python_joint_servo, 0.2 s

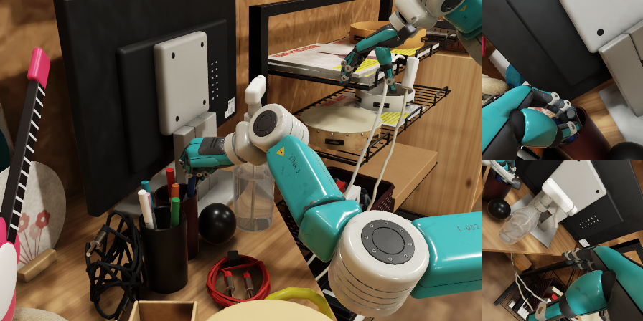R joints 151 7 -82 78 -84 100 -108, 363 40 250, 0 0 -100, 100 0 0, 63, tips 10 -8 81, 14 69 82, 3 70 83, -8 70 80, -19 69 68. L joints 102 57 -65 92 45 -66 69, 529 246 134, 48 -15 -87, -81 -46 -37, 4, tips 9 -23 82, 16 -37 83, 4 -36 82, -7 -27 41, -14 -26 37. Torso joints 67. Camera 105 705 435, 55 -73 -41, -80 -60 0
right.servo_j([2.641, 0.121, -1.428, 1.360, -1.468, 1.754, -1.884])
right.gripper.move(0.063)
right.move_thumb(0.010, -0.008, 0.081)
right.move_index(0.014, 0.069, 0.082)
right.move_middle(0.003, 0.070, 0.083)
right.move_ring(-0.008, 0.070, 0.080)
right.move_little(-0.019, 0.069, 0.068)
left.servo_j([1.779, 1.002, -1.131, 1.614, 0.792, -1.147, 1.198])
left.gripper.move(0.004)
left.move_thumb(0.009, -0.023, 0.082)
left.move_index(0.016, -0.037, 0.083)
left.move_middle(0.004, -0.036, 0.082)
left.move_ring(-0.007, -0.027, 0.041)
left.move_little(-0.014, -0.026, 0.037)
torso.move(0.067)

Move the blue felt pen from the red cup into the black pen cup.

left.servo_j([1.811, 0.969, -1.125, 1.537, 0.853, -1.161, 1.130])
left.gripper.move(0.000)
left.move_thumb(0.011, -0.028, 0.081)
left.move_index(0.015, -0.033, 0.082)
left.move_middle(0.004, -0.034, 0.081)
